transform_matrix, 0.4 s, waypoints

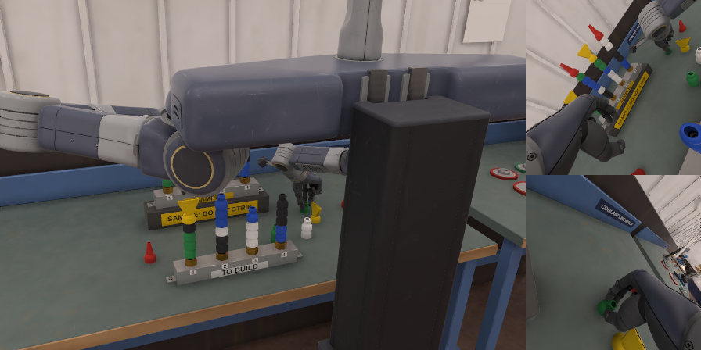R 652 -243 881, -3 -13 -99, 61 -79 8, 13, tips 15 29 124, 24 57 126, 6 58 125, -10 40 64, -21 39 58. L 525 158 1060, 14 7 -99, -88 46 -10, 39, tips 15 -20 124, 24 -73 125, 7 -74 125, -10 -41 64, -22 -39 59. Base. Camera -546 363 1555, 86 -33 -40, -35 -94 2
right matrix: 0.791 0.611 -0.033 0.652 0.602 -0.788 -0.131 -0.243 -0.106 0.084 -0.991 0.881; gripper: 0.013; thumb: 0.015 0.029 0.124; index: 0.024 0.057 0.126; middle: 0.006 0.058 0.125; ring: -0.010 0.040 0.064; little: -0.021 0.039 0.058
left matrix: -0.449 -0.882 0.143 0.525 -0.884 0.462 0.069 0.158 -0.127 -0.096 -0.987 1.060; gripper: 0.039; thumb: 0.015 -0.020 0.124; index: 0.024 -0.073 0.125; middle: 0.007 -0.074 0.125; ring: -0.010 -0.041 0.064; little: -0.022 -0.039 0.059
base: 0.000 0.000 0.000

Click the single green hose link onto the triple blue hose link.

right matrix: 0.792 0.610 -0.030 0.651 0.601 -0.787 -0.139 -0.243 -0.108 0.092 -0.990 0.904; gripper: 0.000; thumb: 0.017 0.047 0.119; index: 0.022 0.047 0.123; middle: 0.006 0.050 0.121; ring: -0.010 0.040 0.060; little: -0.021 0.039 0.054
left matrix: -0.585 -0.792 0.175 0.529 -0.799 0.600 0.040 0.251 -0.136 -0.117 -0.984 0.994; gripper: 0.038; index: 0.024 -0.074 0.125; middle: 0.007 -0.073 0.125; ring: -0.010 -0.041 0.065; little: -0.021 -0.040 0.059
